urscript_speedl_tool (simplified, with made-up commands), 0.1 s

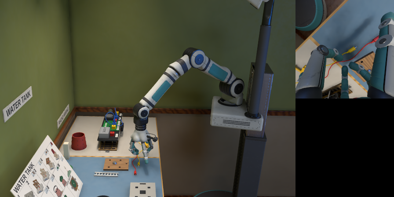R -20 843 1501, 0 100 0, -100 0 1, 23, tips 0 -20 133, 112 -37 129, 11 16 132, -11 16 133, -113 -36 129. Base. Camera 902, 1 33 94, 100 -3 0

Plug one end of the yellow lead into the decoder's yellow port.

speedl(in_tool([0.028, 0.016, 0.043, 0.00, 0.00, 0.00]), a=5)
rq_move(217)
set_thumb([0.000, 0.000, 0.000])
set_index([0.000, 0.000, 0.000])
set_middle([0.000, 0.000, 0.000])
set_ring([0.000, 0.000, 0.000])
set_little([0.000, 0.000, 0.000])
set_base([0.000, 0.000, 0.00])
